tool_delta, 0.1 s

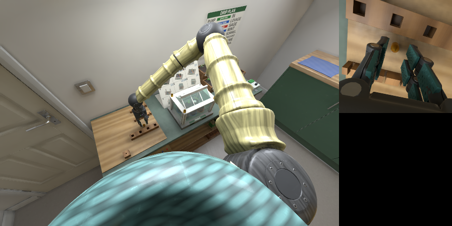R -199 746 480, 0 100 0, -86 0 -51, 34. Base. Head -25 53. Camera 1665, 0 80 60, 100 0 0

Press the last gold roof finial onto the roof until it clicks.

R500500510 B500500500 E501500
